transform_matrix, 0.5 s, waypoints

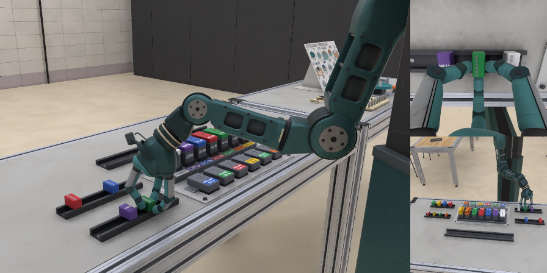R 248 413 835, 18 12 -98, 8 -99 -11, 22, tips 0 -19 153, 17 10 153, -16 9 152. Base. Camera -532 512 1245, 91 -26 -31, -27 -96 2
matrix: 0.980 0.083 0.178 0.248 0.062 -0.991 0.121 0.413 0.187 -0.108 -0.977 0.835; gripper: 0.022; thumb: 0.000 -0.019 0.153; index: 0.017 0.010 0.153; middle: -0.016 0.009 0.152
base: 0.000 0.000 0.000

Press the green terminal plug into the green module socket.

matrix: 0.981 0.083 0.177 0.248 0.062 -0.991 0.121 0.413 0.186 -0.107 -0.977 0.833; gripper: 0.035; thumb: 0.000 0.018 0.125; index: -0.026 -0.015 0.111; middle: 0.025 -0.015 0.113
